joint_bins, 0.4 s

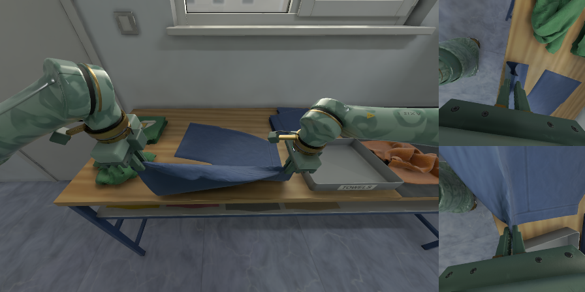R joints 113 51 -108 118 -121 89 -50, 475 -222 116, 17 1 -99, 99 0 17, 5. L joints 88 49 -61 127 139 -138 37, 425 205 200, 18 0 -98, 98 1 18, 11. Torso joints 289. Base. Head 0 42. Camera 169 0 491, 74 0 -67, 0 -100 0

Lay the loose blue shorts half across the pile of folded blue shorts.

128 128 128 128 128 128 128 0 128 128 128 128 128 128 128 14 128 155 131 123 128 128
